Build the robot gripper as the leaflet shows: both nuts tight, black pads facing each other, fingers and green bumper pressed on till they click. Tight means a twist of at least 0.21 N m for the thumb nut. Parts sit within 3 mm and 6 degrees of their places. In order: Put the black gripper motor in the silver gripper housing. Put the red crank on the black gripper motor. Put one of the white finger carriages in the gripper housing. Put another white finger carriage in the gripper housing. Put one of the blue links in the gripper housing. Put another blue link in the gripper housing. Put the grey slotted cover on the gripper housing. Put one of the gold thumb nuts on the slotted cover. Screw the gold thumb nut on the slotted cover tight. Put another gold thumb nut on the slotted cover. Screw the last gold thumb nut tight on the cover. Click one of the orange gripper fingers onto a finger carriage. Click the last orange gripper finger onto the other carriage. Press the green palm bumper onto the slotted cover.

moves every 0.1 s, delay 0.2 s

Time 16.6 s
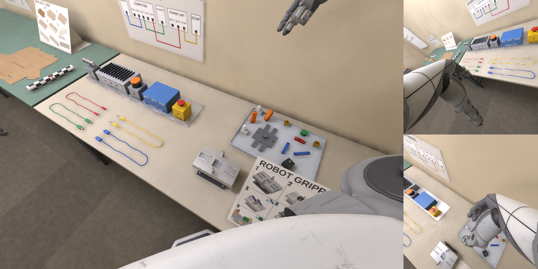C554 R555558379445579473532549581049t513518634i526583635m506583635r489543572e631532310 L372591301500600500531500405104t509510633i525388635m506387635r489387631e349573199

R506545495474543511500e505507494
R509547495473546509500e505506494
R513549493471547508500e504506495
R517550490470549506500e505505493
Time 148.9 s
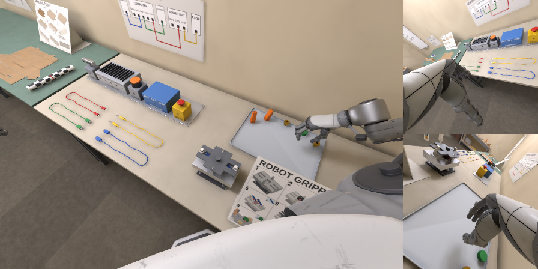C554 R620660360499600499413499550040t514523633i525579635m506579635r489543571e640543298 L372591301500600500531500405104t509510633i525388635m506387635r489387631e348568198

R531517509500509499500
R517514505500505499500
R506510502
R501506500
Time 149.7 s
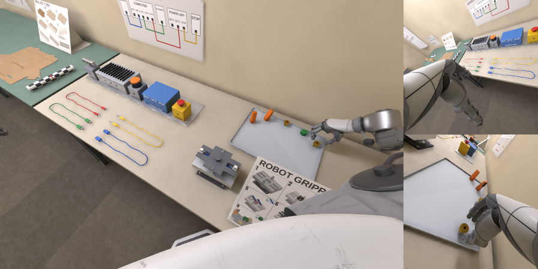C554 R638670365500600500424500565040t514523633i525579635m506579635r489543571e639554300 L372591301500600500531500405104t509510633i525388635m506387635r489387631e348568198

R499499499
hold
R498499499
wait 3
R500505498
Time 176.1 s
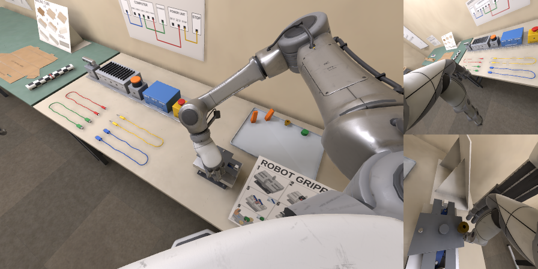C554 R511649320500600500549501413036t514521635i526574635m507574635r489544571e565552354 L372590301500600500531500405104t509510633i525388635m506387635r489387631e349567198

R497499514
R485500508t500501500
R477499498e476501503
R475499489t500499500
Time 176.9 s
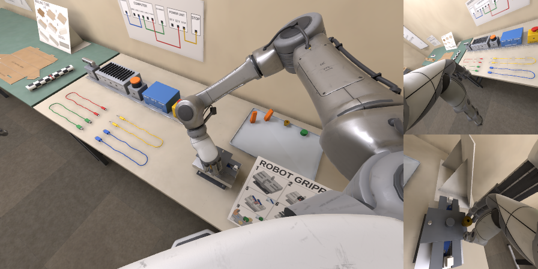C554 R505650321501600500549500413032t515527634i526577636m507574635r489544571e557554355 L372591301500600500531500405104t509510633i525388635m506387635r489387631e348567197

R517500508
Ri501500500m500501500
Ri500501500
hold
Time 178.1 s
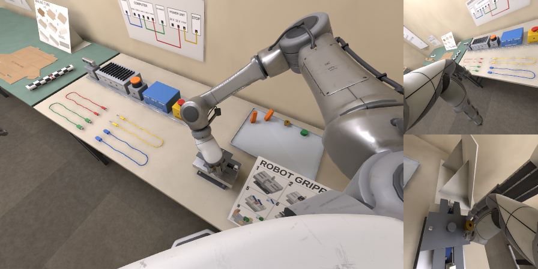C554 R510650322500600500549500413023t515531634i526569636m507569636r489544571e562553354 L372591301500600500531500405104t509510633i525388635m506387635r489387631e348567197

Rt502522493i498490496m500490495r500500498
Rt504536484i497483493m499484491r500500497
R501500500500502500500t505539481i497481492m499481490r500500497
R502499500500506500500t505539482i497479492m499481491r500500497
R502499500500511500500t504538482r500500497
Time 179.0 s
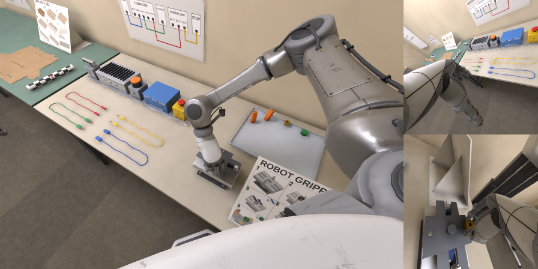C554 R510650322501600500530500405018t516534634i526568635m506568635r489544565e568554353 L372591301500600500531500405104t509510633i525388635m506387635r489387631e349567197

R501499499500524500500t504538482i496481493m499480490r500501497
R500499500501524501500t504538482m499479490
R499499500501524501500t504538482r500501498
R499499500500523501500t504538482i497483493r500501499
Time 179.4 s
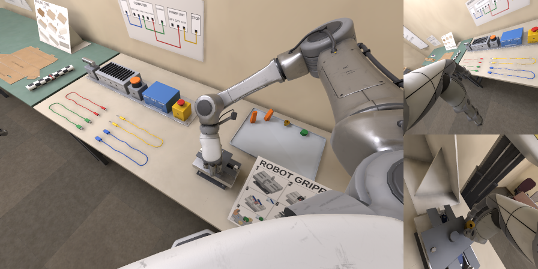C554 R510651322501600500497500400017t516534634i525565635m507569635r489546561e577555351 L372590301500600500531500405104t509510633i525388635m506387635r489387631e348568197

R499499501500523501500t504538482
R499499501500522501500t504538482
R499499501500521501500t504537482i497484494m498477489
R498499501501517500500t504538482i497485494
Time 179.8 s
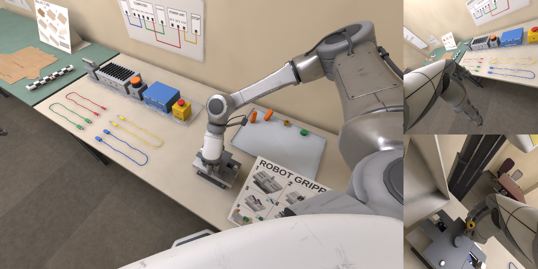C554 R510651322501600500466500406017t516534634i526564634m507569636r489547560e586555348 L372590301500600500531500405104t509510633i525388635m506387635r489387631e348568198

R498499500501512500500t504537483
R499499500500507501500t503537482i496484493m503480490
R499499500500504501500t503537482
Rt503536483i495483493
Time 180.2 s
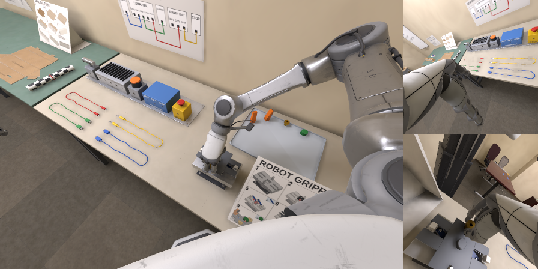C554 R510651322500600500450500413015t516535633i527565635m504567635r489547560e591555346 L372590301500600500531500405104t509510633i525388635m506387635r489387631e348567198

Rt503536483
Rt502528489i496487495m498484493
Rt500510497i499495499m499494498
Rt500500499i501500500m501500500
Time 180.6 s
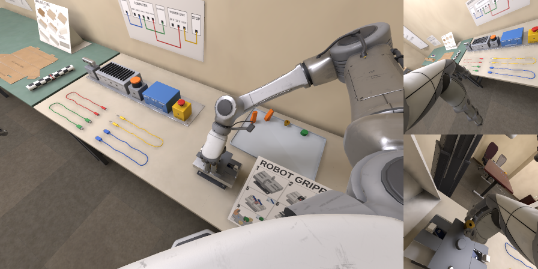C554 R510651322500600500449500414016t516534633i528566635m507568635r489547560e591555346 L372591301500600500531500405104t509510633i525388635m506387635r489387631e348567197

Rt500499500i500501500m501501500
hold
Rt500499500i499501500m500501500
Rt500498500i499502500m500503500
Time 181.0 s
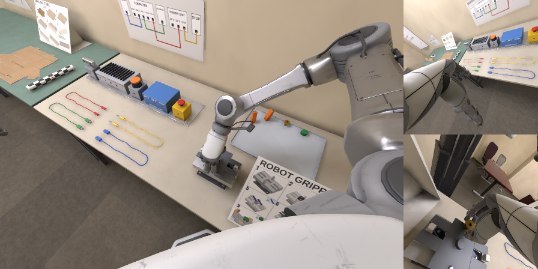C554 R510650322500600500449500414021t516532634i529568635m507570636r489547560e591555346 L372591301500600500531500405104t509510633i525388635m506387635r489387631e348567197

Rt499494500i499507500m500507500r500499503
Ri499508499m500507499r500499505
Ri497506500m500503500r500499506
Ri498502500r500499506
Rr500499505
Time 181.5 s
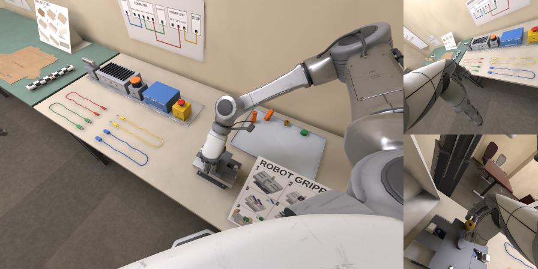C554 R510651322500600500449500414033t515527634i528575635m507577635r489546564e591555346 L372591301500600500531500405104t509510633i525388635m506387635r489387631e348567197

Ri500499500r500498505
Rr500499503
hold
hold
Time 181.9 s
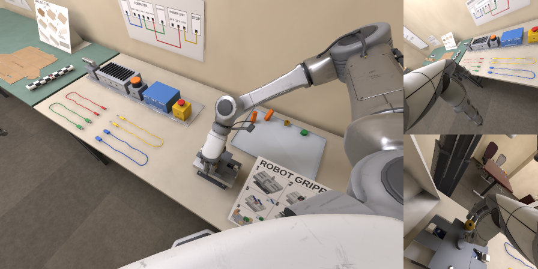C554 R510650322500600500449500414034t515526634i526576635m507576636r489544570e591555346 L372591301500600500531500405104t509510633i525388635m506387635r489387631e348567197

R501498499
R501491499
R503484501
R511481507500503500500e512484495
R521482514500506500500t500497500i500503500m499502499
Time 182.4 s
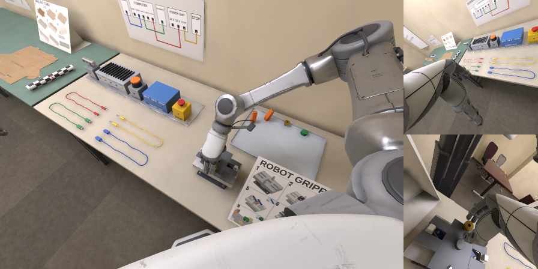C554 R510647323500600500449500414034t515526634i526576635m507576636r489544571e592553346 L372591301500600500531500405104t509510633i525388635m506387635r489387631e348567197

R535488523500511500500m499503499
R547495532500517500500
R554501538500522500500m500501500
R556505540500526500500
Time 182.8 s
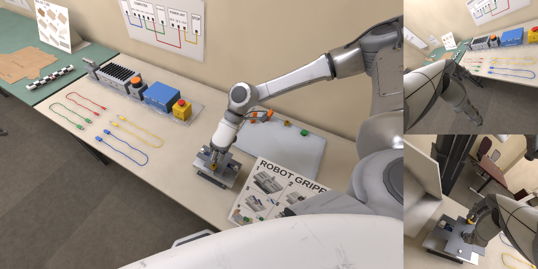C554 R523642332500600500436500423039t514523634i526578635m506579635r489544571e607547338 L372591301500600500531500405104t509510633i525388635m506387635r489387631e349568197

R556507540500529500500
R556509540501531500500
R556510539501532500500
R556511539501533500500
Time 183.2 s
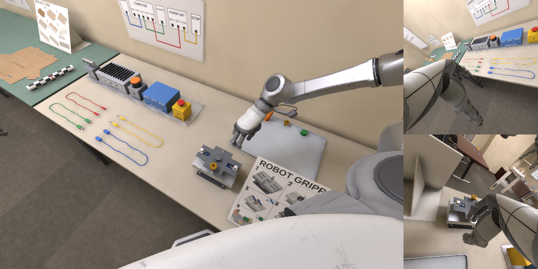C554 R546645350500600499410500455039t514523633i526578635m507579635r489544571e623545323 L372591301500600500531500405104t509510633i525388635m506387635r489387631e348568197

R555513540501533499500
R555515540501533499500
R554517539501533500500
R553519538501531500500e506511493
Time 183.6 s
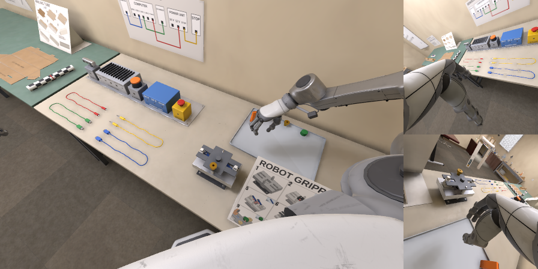C554 R569650367500600499400500502039t514523634i526578635m507579635r489544571e630546314 L372591301500600500531500405104t509510633i525388635m506387635r489387631e348568198

R553520538501529499500
R552520539502527499500
R550521537502524499500
R548521534501521499500
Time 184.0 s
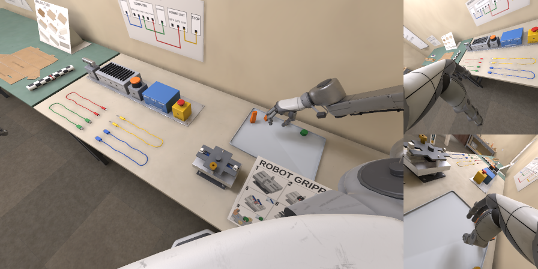C554 R592658383499600499410500543039t514523634i526579635m507579635r489544571e632552312 L372591301500600500531500405104t509510633i525388635m506387635r489387631e348568198

R539519529501516499500
R529518522501511499500
R517515514501506499500
R508512506501503499500
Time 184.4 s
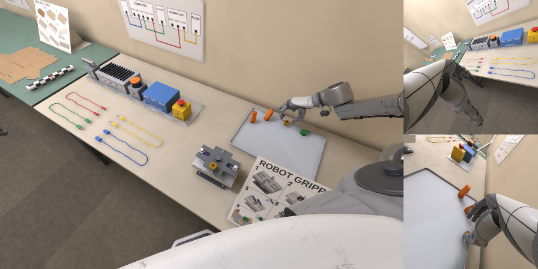C554 R609666396499600499423500563039t514523633i526578635m507579635r489544571e629563315 L372591301500600500531500405104t509510633i525388635m506387635r489387631e348568197

R501507502
R499504500
hold
hold
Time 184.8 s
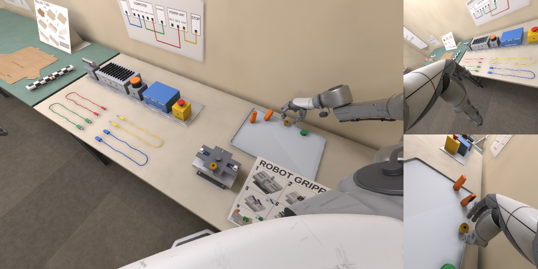C554 R612670398500600500424500565039t514523634i526578635m507579635r489544571e627567316 L372591301500600500531500405104t509510633i525388635m506387635r489387631e348568197

hold
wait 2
R498498498
R497498498
hold
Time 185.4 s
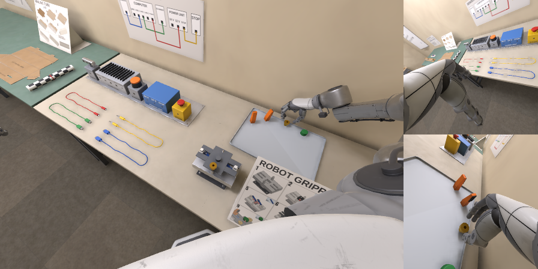C554 R612670398500600500424500565039t514523634i526578635m507579635r489544571e627567316 L372591301500600500531500405104t509510633i525388635m506387635r489387631e348568197

hold
hold
R500505499
R500512499
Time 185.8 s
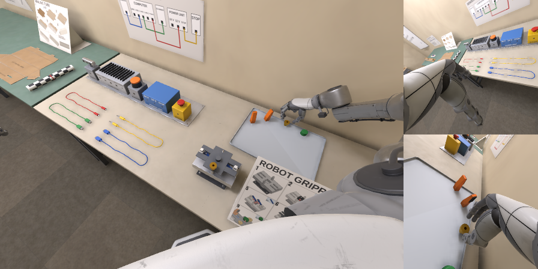C554 R611670398500600500424500565039t514523634i526578635m507579635r489544571e627567316 L372591301500600500531500405104t509510633i525388635m506387635r489387631e348568197

R500514499
R500510499i500499500m500499500
R500505499t501504500i500495500m500496500
R499503499t501507500i500492500m500492500
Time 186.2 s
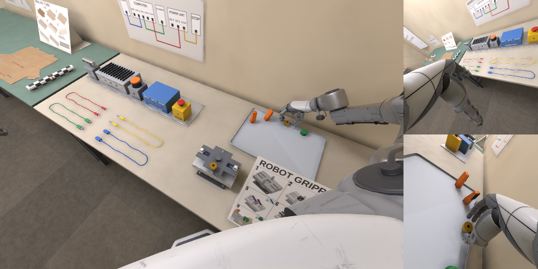C554 R611675398500600500424500565039t514523633i526578635m507579635r489544571e625572316 L372591301500600500531500405104t509510633i525388635m506387635r489387631e348568197

Rt502510501i500490500m500490500
Rt501509501i500496500m500496500
Rt500497500i500495500m500496500
Rt500506498i499497499m500497499
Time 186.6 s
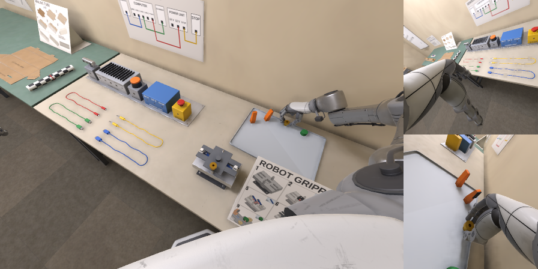C554 R611676398500600500424500565022t515531635i526569635m507570635r489544571e625573317 L372591301500600500531500405104t509510633i525388635m506387635r489387631e348568198

Rt502522493i498489497m500489496r500500497
Rt504537485i497484494m499485493
Rt503531488i498486495m499486494r500500497
Rt503527489r500500497
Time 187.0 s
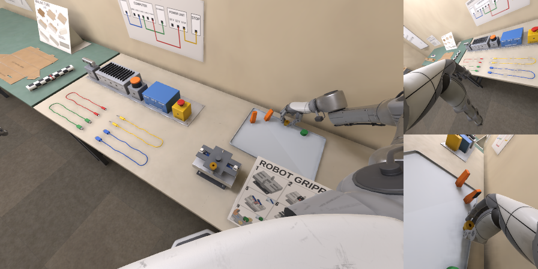C554 R611676398500600500424500565019t516533634i526567635m507568635r489544569e625573317 L372591301500600500531500405104t509510633i525388635m506387635r489387631e348568197

Rt502526490m500485494r500500497
Rt502526490r500500497
R500497499t502525491m500486494r500501497
R498491497500499500500t502524491i498487496r500501497
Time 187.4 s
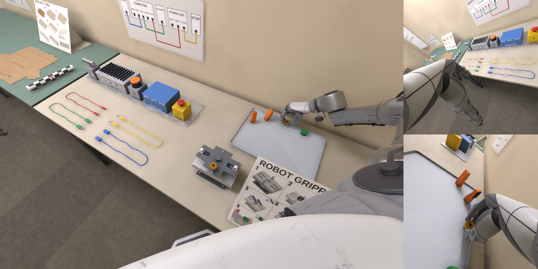C554 R611676398500600500424500565018t516533634i526567635m507568635r489544565e625573317 L372591301500600500531500405104t509510633i525388635m506387635r489387631e348568197

R494485495500496500500t502524491i498488496m499487494r500501497
R482479489500489500500t501523492m499487495
R471476482500480500500t501523492r500501498
R461475475500470500500t501524491
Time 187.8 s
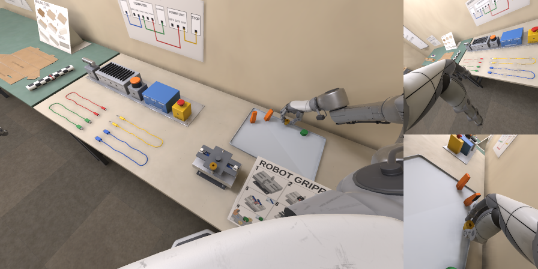C554 R608671396501600500420500560018t516533634i526567635m506568635r489545562e627567316 L372591301500600500531500405104t509510633i525388635m506387635r489387631e348568197

R456476472500462501500t502527490i497487496m500485494r500502499
R457479473499458501500t502529489i497485495m500484493
R460481475499456501500t502531487i497484494m499483492e484488520
R462483476499456500500t502530488i497485494m499484492e481491524
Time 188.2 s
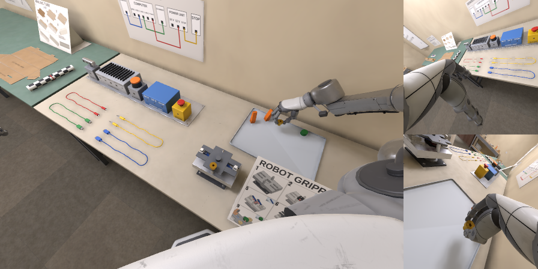C554 R591662386501600502401500513018t516533634i526567635m507568635r489547560e627559318 L372591301500600500531500405104t509510633i525388635m506387635r489387631e348567198

R464483477498457500500t502529489i497485495m499484493
R466485478498457500500t502529489
R466485478499457500500t502529488i498486495m499485493
R467487478499457500500t502528489
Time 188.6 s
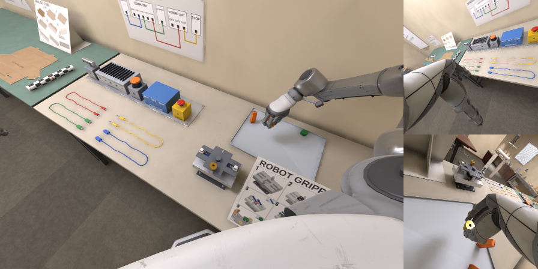C554 R577656376500600501412501453018t516533634i525567635m507568635r489547560e620555326 L372591301500600500531500405104t509510633i525388635m506387635r489387631e348568197

R467487479499456499500t501527490i498487495m500486494
R467488480499456499500t501526490m500486494
R467489480499457499500t501526490
R467490479498457499500t501526490e465492524
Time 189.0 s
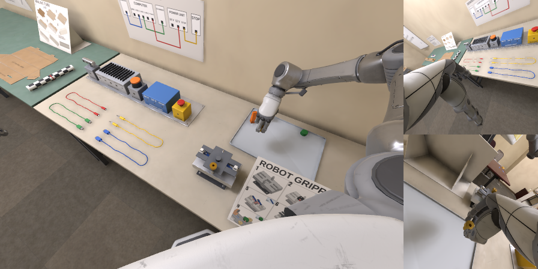C554 R563651368500600502457502410018t516533634i526567635m507568635r489547560e610552335 L372591301500600500531500405104t509510633i525388635m506387635r489387631e348568197

R466490478499457499500t501527490
R465491477499457499500t501527490
R464491477499457499500t501527490
R462491476499457499500t501527490
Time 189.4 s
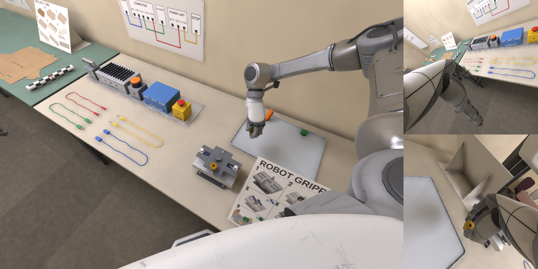C554 R549647359499600501517501401018t516533634i526567635m507568635r489547560e597548343 L372591301500600500531500405104t509510633i525388635m506387635r489387631e348568197

R460491475499457499500t501527490
R458492473499459500500t501527490e450493518
R458494473500462500500t501527490
R464499476500471499500t501527490
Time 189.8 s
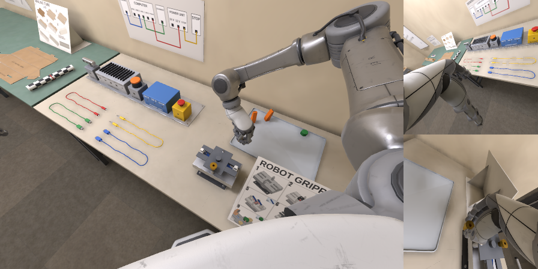C554 R533644349499600500571501429018t516533634i526567635m507568635r489547560e579546351 L372591301500600500531500405104t509510633i525388635m506387635r489387631e348568197

R473504481500480499500t501527490
R485507489499489500500t501527490
R495509495t501527490i498488496
R501507499t500519494i499491498m499489496
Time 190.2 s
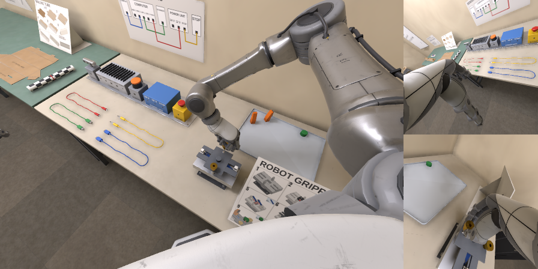C554 R521646341500600500590500456018t516533634i526567635m507568635r489547560e564548354 L372592301500600500531500405104t509510633i525388635m506387635r489387631e349568197

R501504499t499518495i499492498m499490496
Rt499518494
Rt499518494
Rt499517495i498493497m500491496
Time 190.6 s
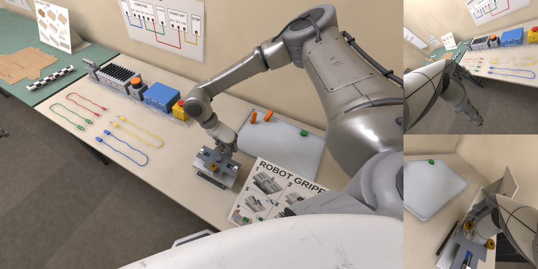C554 R520649341500600500590500456019t516532634i526567636m506568635r489547560e563550354 L372592301500600500531500405104t509510633i525388635m506387635r489387631e349568197

R502499500t499518495i498492497m500490496
Rt499519494i498491497
Rt500522493m500489495
R502500499t500522492i498490497
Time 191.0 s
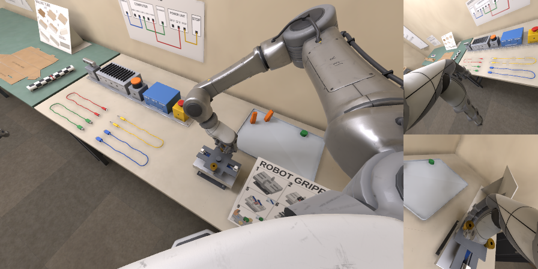C554 R521648341500600500590500456019t516532634i526567635m507568635r489547560e563550354 L372592301500600500531500405104t509510633i525388635m506387635r489387631e349568197

R503500500t500522492
Rt500522493
Rt500522493m499488495
Rt500522493
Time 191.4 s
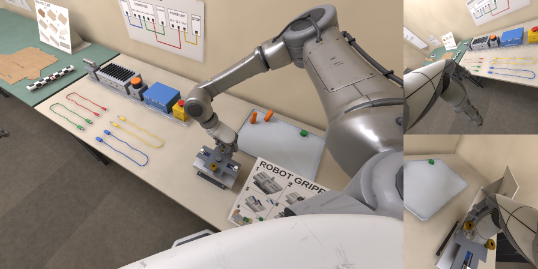C554 R521649341500600500590500456019t516533634i526567635m507568635r489547560e564550354 L372592301500600500531500405104t509510633i525388635m506387635r489387631e349568197

Rt500522493
Rt499522493 Le499494500
R501500498500500498500t499521493m499489495
R501502498500500497500t499521493i499491497
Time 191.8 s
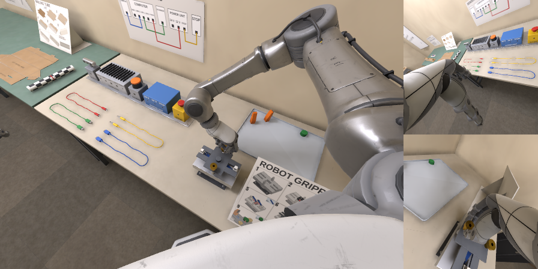C554 R521649341500600500590500456019t516532634i525567635m507568635r489547560e563550354 L372592301500600500531500405104t509510633i525388635m506387635r489387631e349568197

R501503499t499521493
R501502500t499521493
R501501499t499522493
R502501499500503500500t499522493
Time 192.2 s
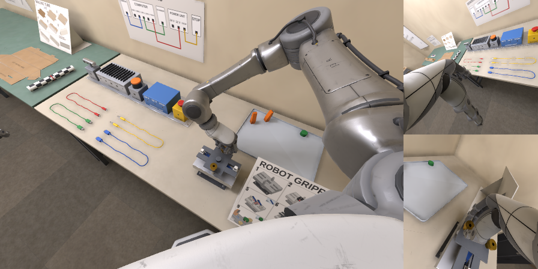C554 R521650341503600500590497456019t516532634i526567635m506568635r489547560e562551354 L372592301500600500531500405104t509510633i525388635m506387635r489387631e349567197

R502500499500514500500t499522493
R502500499500528501500t499522492i498491497m500488495
R502500500501544501500t499524492i498490497
R502500500501554501500t499524492
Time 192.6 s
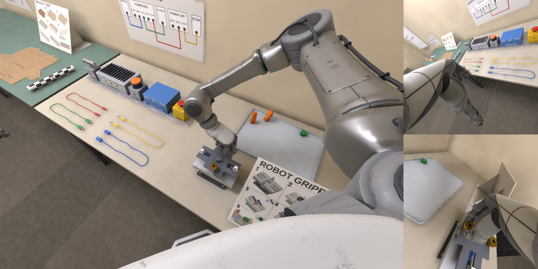C554 R521650341503600499579497439019t516532634i526566635m506568635r489547560e566553354 L372592301500600500531500405104t509510633i525388635m506387635r489387631e349567197

R502500500500559502500t500528490i498488496m499486494
R502499500501560502500t500531488i497486495m499484493e551506484
R502499500501560501500t500530488
R501499500501560501500t500529488
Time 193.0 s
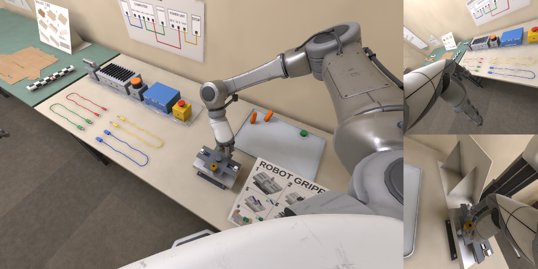C554 R521650341501600499509499400018t516533634i526566635m506568635r489547560e584557349 L372592301500600500531500405104t509510633i525388635m506387635r489387631e348567196

R501499500501560502500t500529489m500485493
R502499500501557502500t499528489i498487495
R501499500501546501500t499527490m500486494e532492480
R501498501501532501500t499525490
